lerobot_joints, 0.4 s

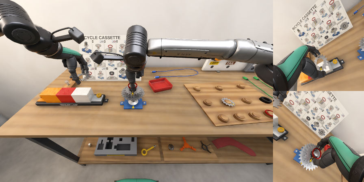R joints 113 26 -91 110 -114 86 -100, 488 19 1015, 1 -4 -100, 100 9 1, 38, tips 15 19 124, 24 72 125, 6 72 125, -10 42 57, -21 41 52. L joints 142 68 -116 122 79 -74 59, 497 240 1057, 1 1 -100, -100 -7 -1, 63, tips 15 -7 124, 24 -84 125, 6 -85 125, -10 -42 56, -22 -42 51. Torso joints 216. Base. Head 0 33. Camera 158 0 1272, 74 0 -67, 0 -100 0
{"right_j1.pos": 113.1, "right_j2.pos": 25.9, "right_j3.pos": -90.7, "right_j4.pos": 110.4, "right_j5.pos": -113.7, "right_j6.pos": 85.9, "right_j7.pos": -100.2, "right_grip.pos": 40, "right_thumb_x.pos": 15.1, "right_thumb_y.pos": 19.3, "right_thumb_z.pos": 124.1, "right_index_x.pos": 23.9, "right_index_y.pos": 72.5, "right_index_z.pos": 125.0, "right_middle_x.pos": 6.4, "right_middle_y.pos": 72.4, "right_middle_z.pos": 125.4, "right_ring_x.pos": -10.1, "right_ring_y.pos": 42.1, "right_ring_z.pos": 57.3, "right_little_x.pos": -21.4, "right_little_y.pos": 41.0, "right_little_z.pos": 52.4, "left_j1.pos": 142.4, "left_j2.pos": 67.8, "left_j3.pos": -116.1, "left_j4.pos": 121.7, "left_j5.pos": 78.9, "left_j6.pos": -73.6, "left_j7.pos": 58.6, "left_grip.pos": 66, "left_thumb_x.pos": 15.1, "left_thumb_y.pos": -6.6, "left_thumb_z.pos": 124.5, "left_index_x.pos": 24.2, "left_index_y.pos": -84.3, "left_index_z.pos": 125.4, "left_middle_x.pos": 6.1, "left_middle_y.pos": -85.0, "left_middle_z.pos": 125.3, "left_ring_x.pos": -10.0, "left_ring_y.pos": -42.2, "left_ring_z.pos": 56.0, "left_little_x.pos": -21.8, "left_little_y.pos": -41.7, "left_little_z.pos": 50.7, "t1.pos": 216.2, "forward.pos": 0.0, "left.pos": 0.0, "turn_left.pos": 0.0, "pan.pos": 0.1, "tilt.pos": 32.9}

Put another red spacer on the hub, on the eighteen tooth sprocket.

{"right_j1.pos": 112.3, "right_j2.pos": 26.0, "right_j3.pos": -91.5, "right_j4.pos": 110.7, "right_j5.pos": -114.8, "right_j6.pos": 85.2, "right_j7.pos": -99.7, "right_grip.pos": 24, "right_thumb_x.pos": 14.8, "right_thumb_y.pos": 26.2, "right_thumb_z.pos": 123.1, "right_index_x.pos": 23.8, "right_index_y.pos": 68.8, "right_index_z.pos": 124.9, "right_middle_x.pos": 6.4, "right_middle_y.pos": 68.9, "right_middle_z.pos": 124.5, "right_ring_x.pos": -10.5, "right_ring_y.pos": 41.7, "right_ring_z.pos": 57.4, "right_little_x.pos": -20.2, "right_little_y.pos": 40.2, "right_little_z.pos": 53.4, "left_j1.pos": 142.4, "left_j2.pos": 67.8, "left_j3.pos": -116.1, "left_j4.pos": 121.7, "left_j5.pos": 78.9, "left_j6.pos": -73.6, "left_j7.pos": 58.6, "left_grip.pos": 50, "left_thumb_x.pos": 15.0, "left_thumb_y.pos": -16.0, "left_thumb_z.pos": 124.3, "left_index_x.pos": 23.0, "left_index_y.pos": -78.7, "left_index_z.pos": 125.2, "left_middle_x.pos": 6.1, "left_middle_y.pos": -81.1, "left_middle_z.pos": 124.8, "left_ring_x.pos": -10.1, "left_ring_y.pos": -42.4, "left_ring_z.pos": 55.9, "left_little_x.pos": -21.1, "left_little_y.pos": -40.9, "left_little_z.pos": 51.4, "t1.pos": 216.3, "forward.pos": 0.0, "left.pos": 0.0, "turn_left.pos": 0.0, "pan.pos": 0.1, "tilt.pos": 32.9}
